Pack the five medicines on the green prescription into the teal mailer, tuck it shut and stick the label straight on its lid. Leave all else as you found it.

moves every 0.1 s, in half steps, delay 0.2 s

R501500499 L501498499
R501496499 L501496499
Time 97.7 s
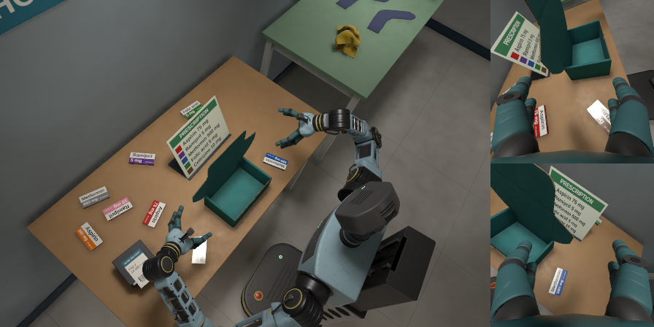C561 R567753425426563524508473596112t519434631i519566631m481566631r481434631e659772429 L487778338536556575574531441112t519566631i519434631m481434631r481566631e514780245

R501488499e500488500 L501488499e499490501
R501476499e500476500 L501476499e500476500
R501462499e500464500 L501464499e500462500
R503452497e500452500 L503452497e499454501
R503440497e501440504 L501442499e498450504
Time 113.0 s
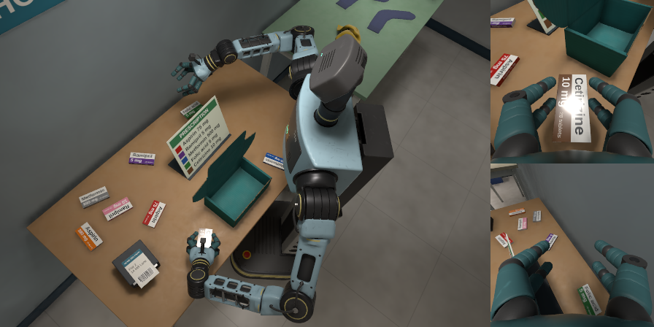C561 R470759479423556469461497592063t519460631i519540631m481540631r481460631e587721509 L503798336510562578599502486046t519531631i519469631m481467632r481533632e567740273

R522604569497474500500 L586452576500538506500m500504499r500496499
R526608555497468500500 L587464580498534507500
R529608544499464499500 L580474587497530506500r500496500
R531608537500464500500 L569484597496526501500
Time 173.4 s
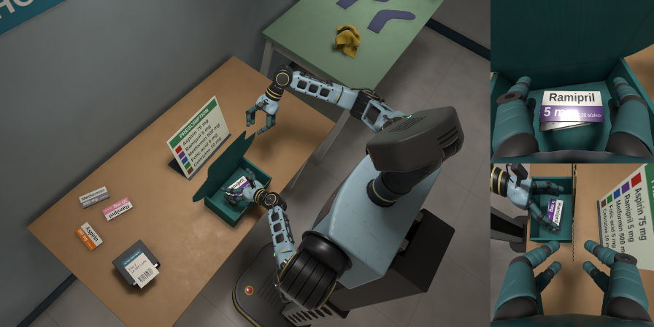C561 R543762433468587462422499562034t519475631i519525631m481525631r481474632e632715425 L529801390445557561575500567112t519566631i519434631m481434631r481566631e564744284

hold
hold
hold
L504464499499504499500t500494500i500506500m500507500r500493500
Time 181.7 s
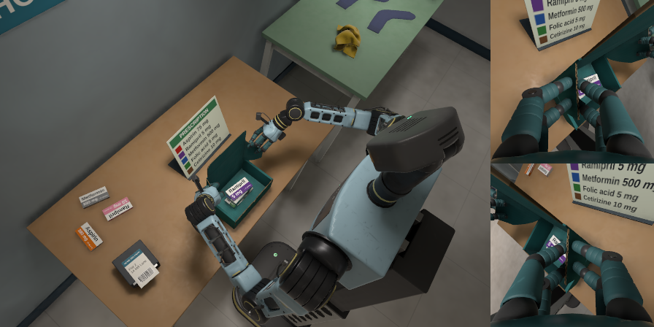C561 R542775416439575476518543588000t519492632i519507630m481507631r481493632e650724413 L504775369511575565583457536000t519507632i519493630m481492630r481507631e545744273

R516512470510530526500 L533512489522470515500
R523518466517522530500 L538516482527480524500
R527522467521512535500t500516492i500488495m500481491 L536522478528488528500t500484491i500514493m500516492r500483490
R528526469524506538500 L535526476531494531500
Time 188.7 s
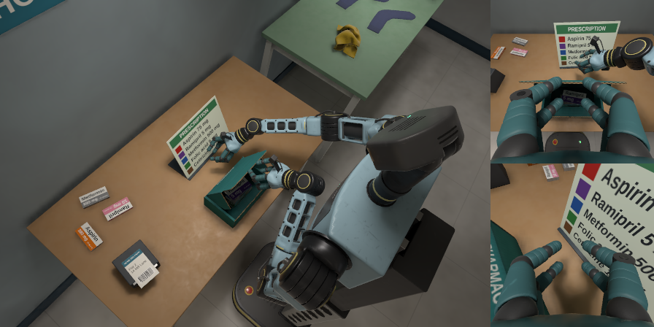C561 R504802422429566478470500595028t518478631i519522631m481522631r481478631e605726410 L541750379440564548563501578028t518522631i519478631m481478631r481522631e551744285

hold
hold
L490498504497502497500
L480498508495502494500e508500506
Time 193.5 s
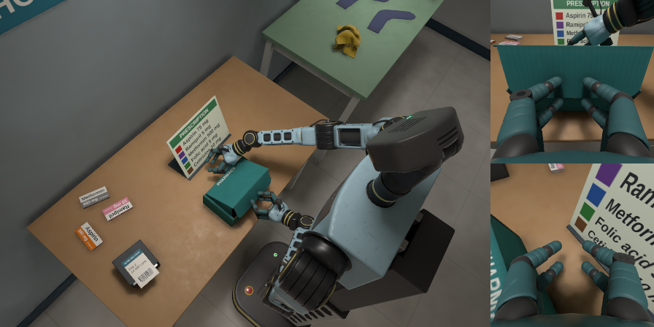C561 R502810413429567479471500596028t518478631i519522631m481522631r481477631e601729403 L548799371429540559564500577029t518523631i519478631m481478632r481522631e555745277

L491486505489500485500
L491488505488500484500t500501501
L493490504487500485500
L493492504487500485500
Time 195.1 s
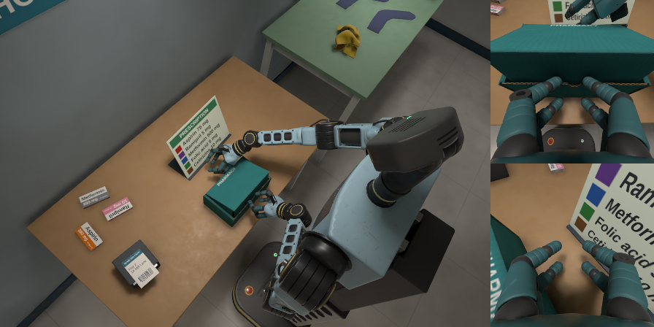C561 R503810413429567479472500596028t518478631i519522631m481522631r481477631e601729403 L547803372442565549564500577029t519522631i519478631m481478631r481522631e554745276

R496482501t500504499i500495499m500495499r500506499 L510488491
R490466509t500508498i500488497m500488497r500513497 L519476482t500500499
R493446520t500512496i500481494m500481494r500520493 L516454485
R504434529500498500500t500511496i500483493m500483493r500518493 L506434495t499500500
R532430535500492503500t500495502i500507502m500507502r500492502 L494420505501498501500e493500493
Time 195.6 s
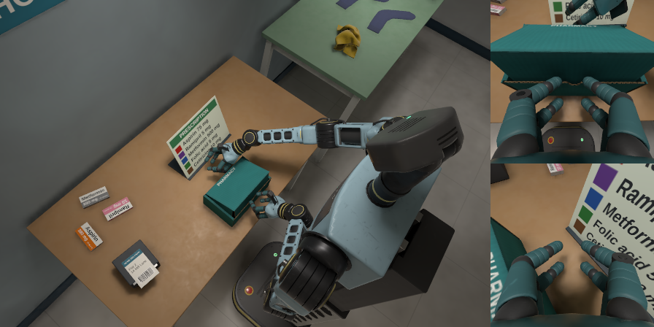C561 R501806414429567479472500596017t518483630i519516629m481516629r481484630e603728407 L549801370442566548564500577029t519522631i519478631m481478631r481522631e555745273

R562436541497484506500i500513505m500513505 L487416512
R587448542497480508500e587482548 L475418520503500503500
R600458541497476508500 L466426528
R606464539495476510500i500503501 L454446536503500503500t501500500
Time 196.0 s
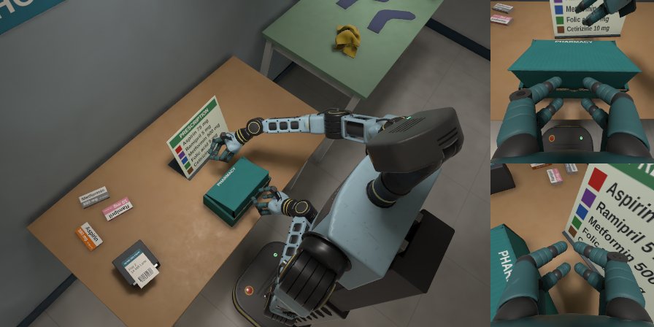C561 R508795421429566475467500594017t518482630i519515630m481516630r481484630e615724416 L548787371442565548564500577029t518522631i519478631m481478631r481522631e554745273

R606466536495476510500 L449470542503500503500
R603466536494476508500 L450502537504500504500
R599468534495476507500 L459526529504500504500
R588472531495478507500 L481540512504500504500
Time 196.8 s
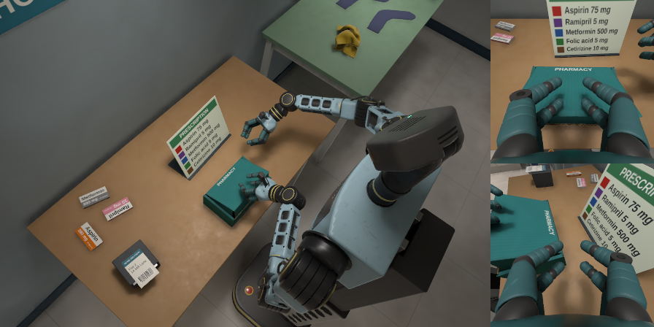C561 R541784433433558454444500583023t518480631i519520631m481520631r481480631e637718422 L537786380439561550564500577029t519522631i519478631m481478631r481522631e551745279

L509540489
L508538490
L506534492
L505528493r500499500
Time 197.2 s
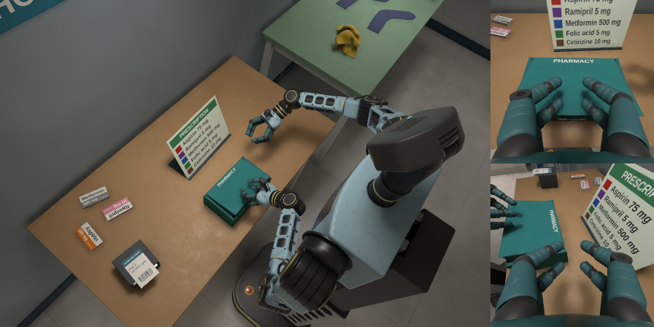C561 R543783434433557453442500582023t518480631i519520631m481520631r481480631e637718422 L538793379439561551564500577029t519522631i519478631m481478631r481523631e551745279

L504524496
hold
L500504497
L500480497
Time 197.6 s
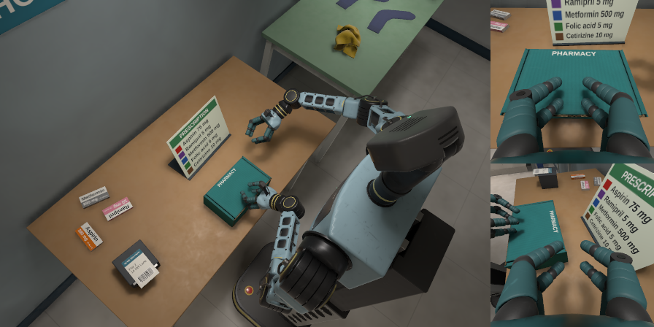C561 R543783434433557453442500582023t518480631i519520631m481520631r481480631e637718422 L539798378439561551564500577029t519522631i519478631m481478631r481522631e552745279

L497458494
L487442482496504504500e480500475
L473438465491510511500
L453454443486518518500
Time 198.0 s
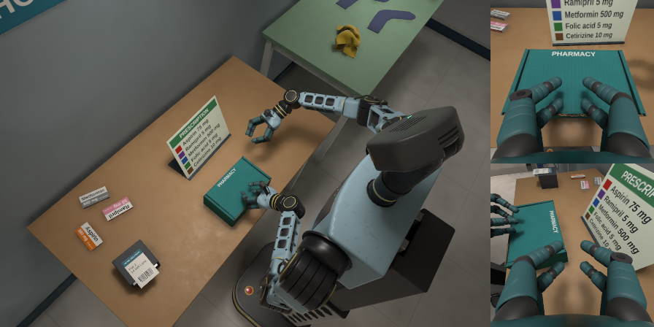C561 R543783434433557453442500582023t518480631i519520631m481520631r481480631e637718422 L539794378439562551564500577029t519522631i519478631m481478631r481522631e551745277

L440474425483524523500
L432492416480526526500
L430500415479526527500e428468422
L430506415477526529500e430460426
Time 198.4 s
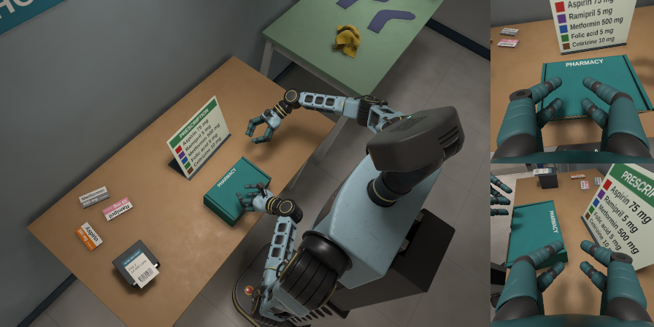C561 R543783434433557453442500582023t518480631i519520631m481520631r481480631e637718422 L531786368439560552572513568029t519522631i519478631m481478631r481522631e541743264

L430508415477526529500e431454428
R501500499 L430510415477526529500e438448429
L432510413480526529500e442444434
L432510413480524529500
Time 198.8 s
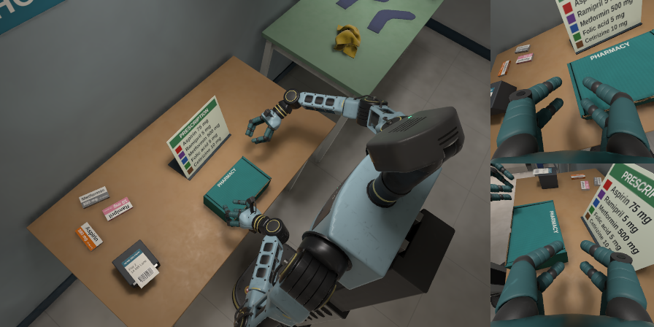C561 R543783434433557453442500582023t518480631i519520631m481520631r481480631e637718422 L518787353438557555578535552029t519522631i519478631m481478631r481522631e529735251

L432510413479524530500
L432510413477524529500
L432510413477524529500
L430510415477522529500
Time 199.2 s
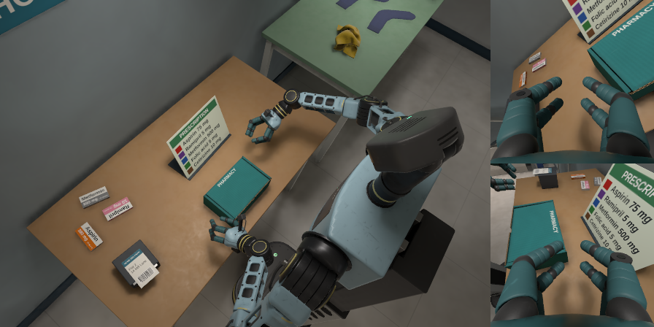C561 R543783434433557453442500582023t518480631i519520631m481520631r481480631e637718422 L506789338437553558577554534029t519522631i519478631m481478631r481522631e520724240

L430510415479522530500
L430510415479522530500
L432510413479524530500
L432510413479522530500
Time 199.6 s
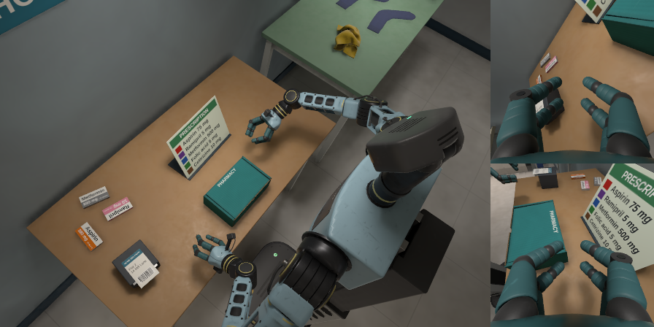C561 R543783434433557453442500582023t518480631i519520631m481520631r481480631e637718422 L493791323437549560569571515029t519522631i519478631m481478631r481522631e515713233

L432508413477522532500
L432508413477520532500
L433510415477520532500
L434510416479520530500
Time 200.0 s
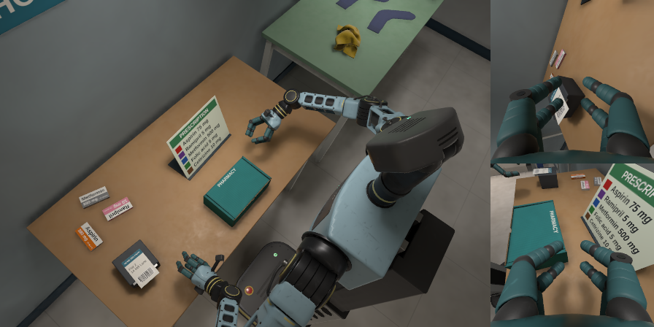C561 R543783434433557453442500582023t518480631i519520631m481520631r481480631e637718422 L481793308436545562555583495029t519522631i519478631m481478631r481522631e512704229

L437510419479520530500
L441508427480516526500
L452506438485514522500
L469502460489508515500
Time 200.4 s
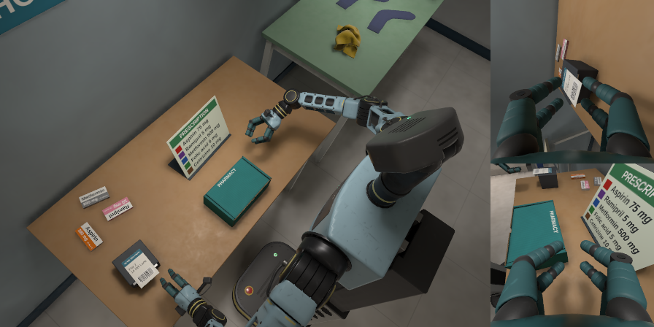C561 R543783434433557453442500582023t518480631i519520631m481520631r481480631e637718422 L468795292436542565535591476029t519522631i519478631m481478631r481522631e512701228

hold
hold
hold
hold
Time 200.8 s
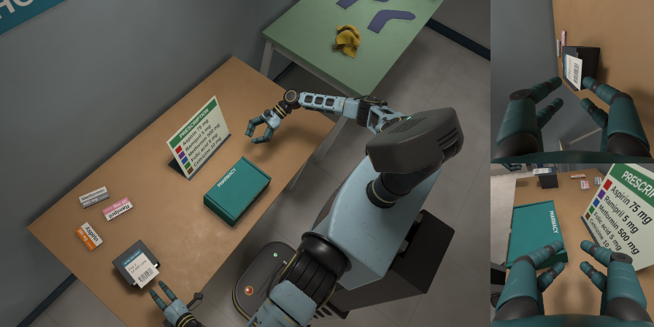C561 R543783434433557453442500582023t518480631i519520631m481520631r481480631e637718422 L464795287436541566528591471029t519522631i519478631m481478631r481522631e512701228

hold
hold
L503500500
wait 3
L495514510t500498499i500503499m500502499r500497499
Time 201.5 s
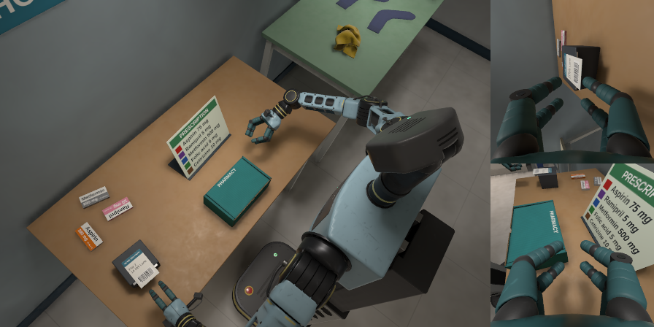C561 R543783434433557453442500582023t518480631i519520631m481520631r481480631e637718422 L464795287436541565528591471029t519522631i519478631m481478631r481522631e512701228

L486530518t500493498i500510497m500509498r500490497
L477546529t500498499i500504499m500503499r500497499
L473550533500502500500t500494499i500509498m500509498r500491498e500556538
L470542535t500502502i500497502m500497502r500504502
L469528537
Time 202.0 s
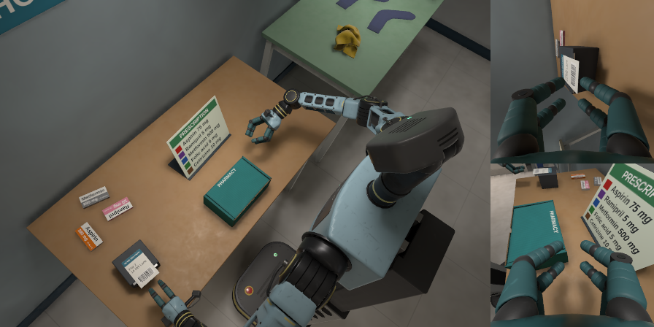C561 R543783434433557453442500582023t518480631i519520631m481520631r481480631e637718422 L461801290436540566528592471019t519518630i519483629m481483629r481516629e512709233

L472516531t500503501m500495502
L479506525
L488502514
L495498507i500499500
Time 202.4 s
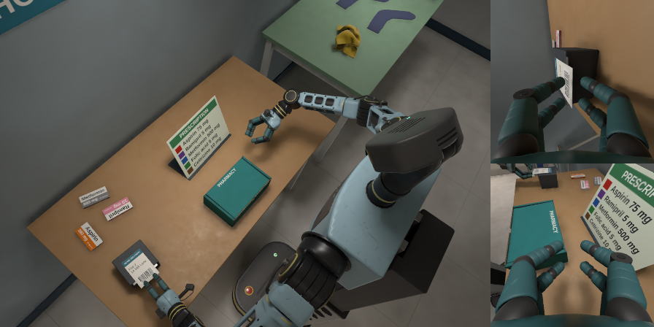C561 R543783434433557453442500582023t518480631i519520631m481520631r481480631e638718422 L455806297437540566528591471023t519520631i519481631m481481631r481519631e512714238

hold
hold
Rt500505500i500495500m500495500r500504500 Lt500495500i500506500m500505500r500494500
hold
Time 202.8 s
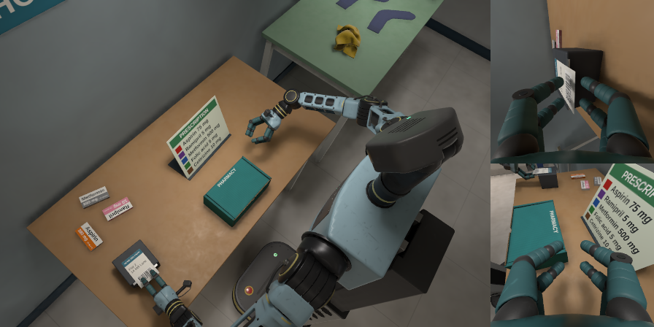C561 R543783434433557453442500582023t518480631i519520631m481520631r481480631e638718422 L454806298437540566528591471024t519520631i519480631m481480631r481520631e512715238

Ri500495500m500495500 Lt500495500m500505500
Rt500505500i500495500m500495500r500504500 Lt500495500i500506500m500505500r500494500
Rt500505500i500495500m500495500r500504500 Lt500495500i500506500m500505500r500494500
Ri500495500m500495500 Lt500495500i500506500m500505500r500494500
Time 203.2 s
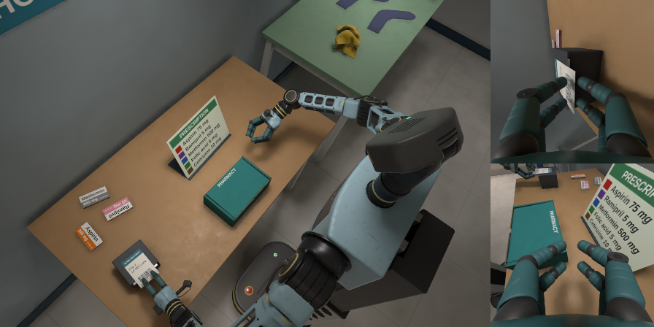C561 R543783434433557453442500582013t518485631i519514631m481515631r481484631e638718422 L454806298437541566528591471012t519514631i519486631m481485631r481514631e511715238

Rt500505500i500495500m500495500r500504500 Lt500495500i500506500m500505500r500494500
Rt500505500i500495500m500495500r500504500 Lt500495500i500506500m500505500r500494500
Rt500505500i500495500m500495500 Lt500495500m500505500
Rt500505500i500495500m500495500r500504501 Lt500498499i500504498m500503499r500497498
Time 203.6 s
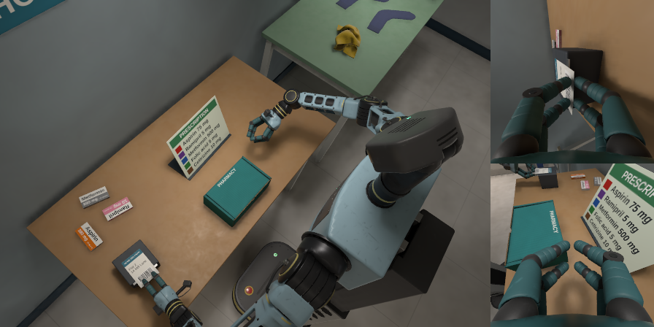C561 R543783434433557453442500582001t518491631i519509631m481509631r481488631e638718422 L454806298437541566528591471000t519508631i519492632m481491631r481507632e511715238

Rt500503500r500504501 Lt500495497i500510495m500508496r500491495
Rr500504501 L500500500t500491495i500516491m500514492r500485492
Rm500498499r500501499 Lt500490495i500517491m500515492r500484492
Rt500505498i500492497m500494497r500505497
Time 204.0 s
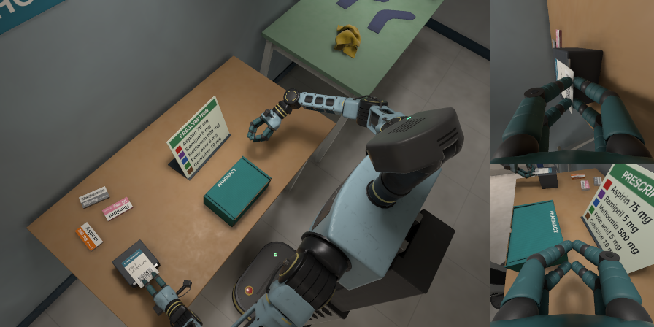C561 R543783434433557453442500582000t518494632i519507632m481506632r481491632e637718422 L454806298437540566528591471000t519507631i519493631m481493631r481506631e511715238

hold
Rm500494498r500506498
Rt500505498m500494498r500505498 Lr500485492
hold
Rt500504498i500493497m500495498
Ri500494497r500504498
hold
Rr500505498
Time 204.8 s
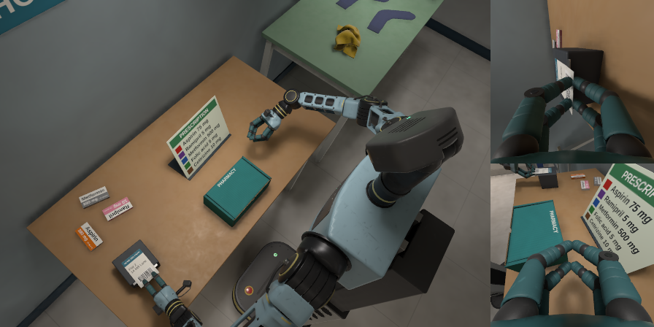C561 R543783434433557453442500582000t518494631i519506632m481504631r481492631e638718422 L454806298437540566528592471000t519506630i519494631m481493630r481506631e511715238

Ri500494497r500505498
Rt500503498
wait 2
Ri500495497
Rr500504498
L503496497
Rt500503499m500496498 L504484496
L509468492
Rt500502499i500495498 L515446487
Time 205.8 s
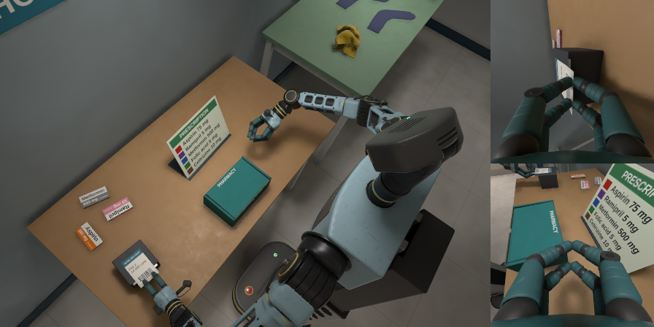C561 R543783434433557453442500582000t518494631i519507631m481504631r481491631e638718422 L454805298437540566528591471000t519506630i519494631m481493630r481505631e511714238

Rm500496498 L521426484
L531418496
L545418516501498499500
Ri500496498 L558434542504496499500
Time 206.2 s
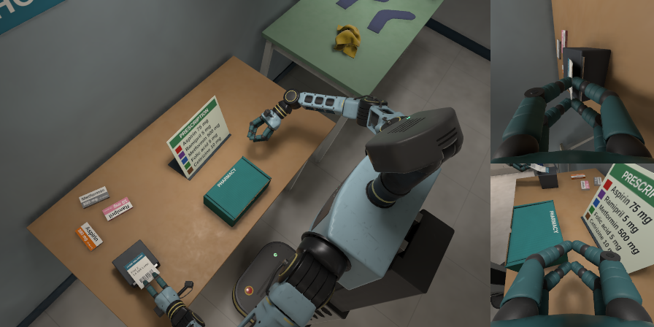C561 R543783433433557453442500582000t518494631i519506631m481504631r481491631e638718422 L457795296437541565528591470000t519505630i519494631m481493630r481505630e510703231

L567452564504494499500
L572470578504492499500
Rm500497498r500504498 L573482583503492497500
L573490585504494496500
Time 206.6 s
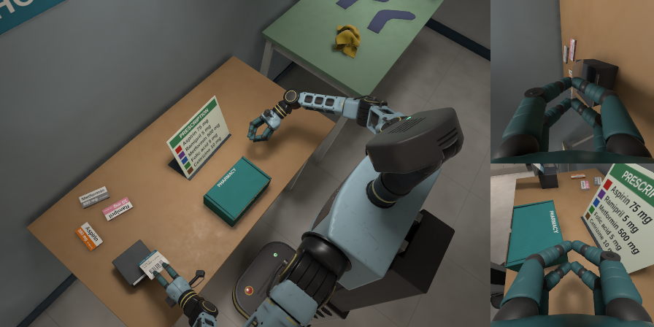C561 R543783434433557453442500582000t518494631i519507631m481504631r481491631e637718422 L469785307434541563531591473000t519505630i519494631m481493630r481504630e510699229

L573492585506494497500e507554526
Rt500502499 L571494587506494497500
L570496585503494497500
L571496584503494497500
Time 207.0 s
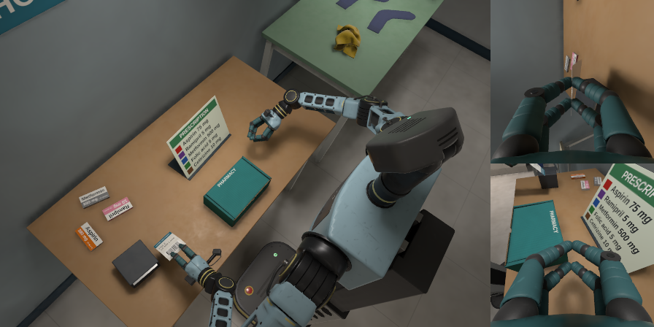C561 R543783434433557453442500582000t518494631i519507631m481505631r481492630e637718422 L480784321432540562534591477000t519505630i519494631m481493630r481504630e512708233

Rr500503499 L576494583502496496500
L577492581502496496500
L579492580500496497500
L579492577
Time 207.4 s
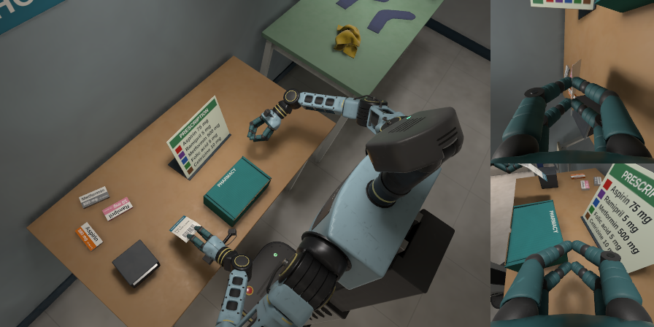C561 R543783434433557453442500582000t518494631i519507631m481505631r481492630e638718422 L493783336431541560536591479000t519505630i519494631m481493630r481504630e516720240

L579490577500498500500
L577490578500498500500e537558570
L576492580499498501500
L574492578497500503500
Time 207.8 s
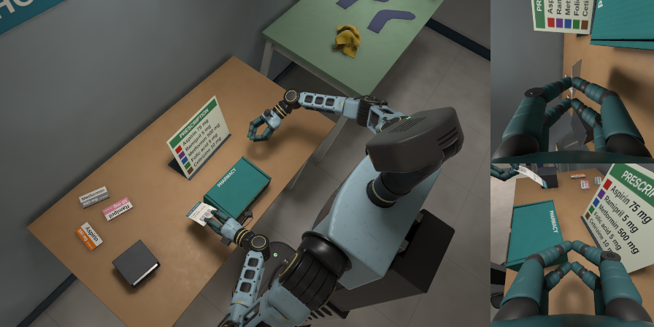C561 R543783434433557453442500582000t518494631i519507631m481505631r481492631e638718422 L507782350430542558537591480000t519505630i519494631m481493630r481504630e523732250

R499498493500498500500t500501499 L576494577497502503500
R494498470500494500500 L576492577497502503500
R488498443500488500500i500497498 L577492576496504504500
R482500419500484500500t500502499i500497498 L577492573496504504500
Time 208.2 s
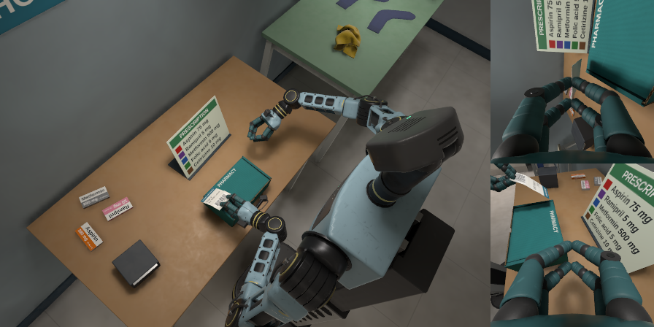C561 R542783431434557451441500581000t518493630i519506631m481505631r481492631e637718422 L522781367429541557535591478000t519505630i519494631m481493630r481504630e531740264

R480498407500482500500e496502498 L572494567496506504500t500493497m500515492e543516574
R481498411500484500500 L561500558e535508565
R485498424500486500500 L549506545499504501500
R489498450500490500500 L530506527499504501500
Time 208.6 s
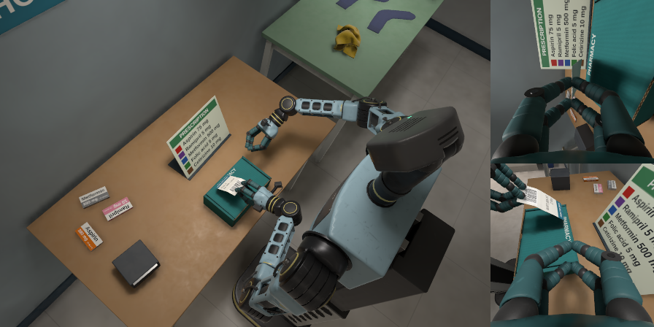C561 R539783418439558446434500575000t518493630i519506630m481505631r481492631e637719421 L533780378429541558532591475000t519506630i519494631m481493630r481505630e540744278

hold
L504500499500502500500
hold
hold
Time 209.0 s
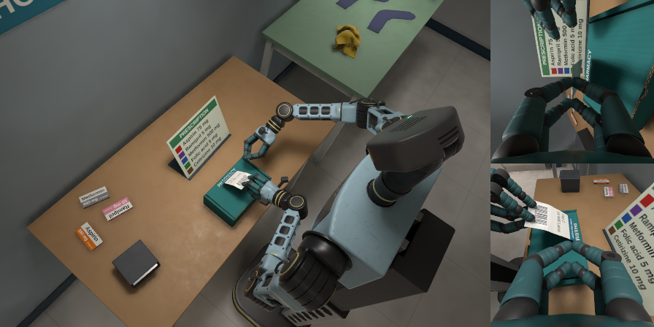C561 R538783412441558443431500572000t518493630i519507630m481505631r481492631e637720421 L537781381430541558531591473000t519506630i519494631m481493630r481505630e542744282

hold
hold
hold
L499500496
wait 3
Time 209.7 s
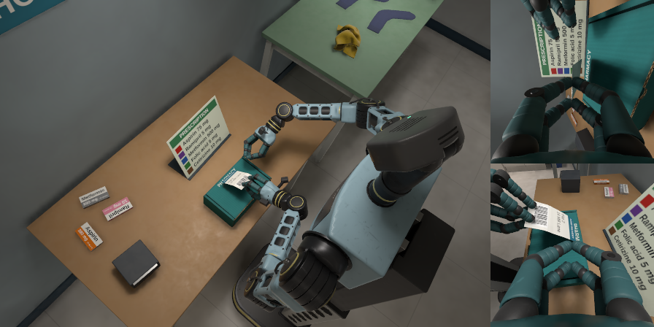C561 R538783412441558443431500572000t518493630i519507630m481505631r481492631e636720421 L537781381430541559531591474000t519506630i519494631m481493630r481505630e542744281

R488504484 L501510499500498500500
R474510469 L501520499500496500500
R462516456 L501534499500496500500
R457518450 L502540496499498499500
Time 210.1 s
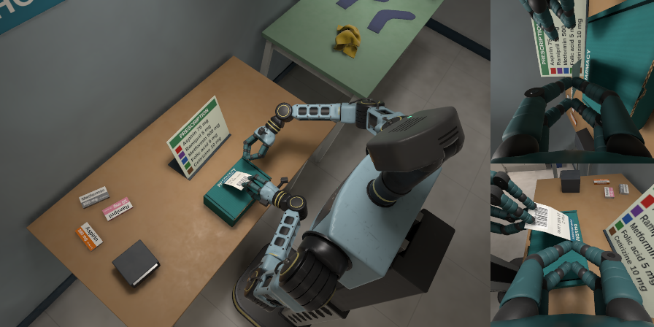C561 R535785409441557443430500572000t518493630i519507630m481505631r481492631e635721421 L537783381429541557531591474000t519506630i519494631m481493630r481505630e543744282

R456520446 L506544495496498493500
R454520444 L509542492491500487500
R454518444 L509534489487500482500
R457518447 L509526489485500481500
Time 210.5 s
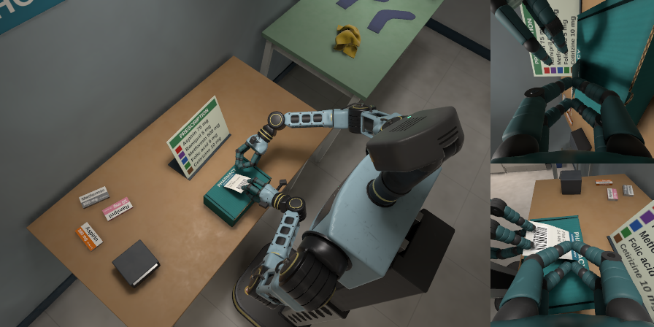C561 R528788401441557443430500572000t518493630i519507630m481505631r481492631e629724417 L537790381430544556535590472000t519506630i519494631m481493630r481505630e545744283

R465522453i500496498 L506518492487500482500
R478530464 L505514493488500484500
R491532476 L503508494491500487500
R501530486i500496499 L503506497491500490500
